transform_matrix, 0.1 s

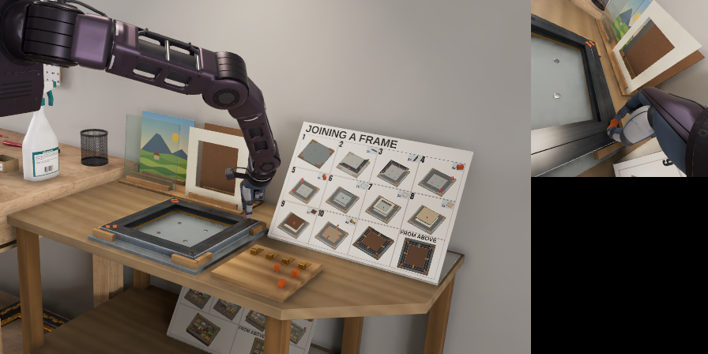R 563 -256 41, 0 0 -100, 73 69 0, 5, tips 14 26 104, 14 50 105, 6 38 53, -9 36 47, -19 36 43. Base. Camera -679 -1005 585, 83 47 -29, 51 -86 6
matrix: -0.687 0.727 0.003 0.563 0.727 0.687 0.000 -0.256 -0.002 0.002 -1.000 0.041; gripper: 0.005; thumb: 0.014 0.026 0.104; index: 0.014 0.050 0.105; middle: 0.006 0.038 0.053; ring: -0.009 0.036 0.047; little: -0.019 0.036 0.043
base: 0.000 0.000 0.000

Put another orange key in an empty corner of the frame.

matrix: -0.686 0.727 0.002 0.563 0.727 0.686 0.000 -0.256 -0.001 0.002 -1.000 0.042; gripper: 0.000; thumb: 0.015 0.037 0.101; index: 0.015 0.039 0.102; little: -0.018 0.036 0.043
